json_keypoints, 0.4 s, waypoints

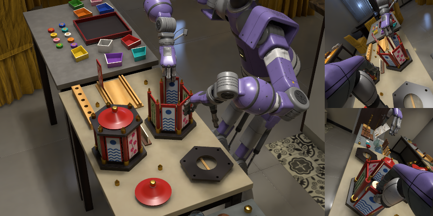R 365 -20 136, -2 5 -100, 40 92 3, 0, tips 16 42 124, 21 58 125, 3 56 123, -10 40 66. L 415 364 222, 0 0 -100, -36 93 0, 96, tips 15 12 123, 21 -106 124, 4 -106 125, -13 -107 122. Base. Camera 1036 1502 1270, -30 -73 -61, -92 39 -2
{"right": {"points": [367.6, -25.0, 256.3, 360.8, -28.8, 136.1, 368.8, -10.5, 136.8], "thumb": [15.9, 42.3, 123.6], "index": [21.0, 58.0, 124.8], "middle": [3.2, 56.1, 122.5], "ring": [-9.9, 40.3, 66.1]}, "left": {"points": [415.1, 364.1, 342.1, 394.7, 418.3, 222.1, 435.9, 309.9, 222.2], "thumb": [15.0, 12.0, 123.1], "index": [21.1, -105.7, 124.2], "middle": [4.0, -106.2, 125.3], "ring": [-12.5, -106.9, 121.5]}, "base": [0.0, 0.0, 0.000]}

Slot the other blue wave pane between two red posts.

{"right": {"points": [376.3, -5.9, 257.0, 369.3, -8.8, 136.8, 377.1, 9.6, 137.6], "thumb": [17.0, 58.3, 116.9], "index": [20.7, 51.3, 122.1], "middle": [4.0, 49.4, 119.2], "ring": [-9.9, 40.4, 65.6]}, "left": {"points": [414.6, 363.8, 343.0, 394.4, 418.0, 222.9, 435.7, 309.6, 223.1]}, "base": [-0.1, 0.1, 0.000]}
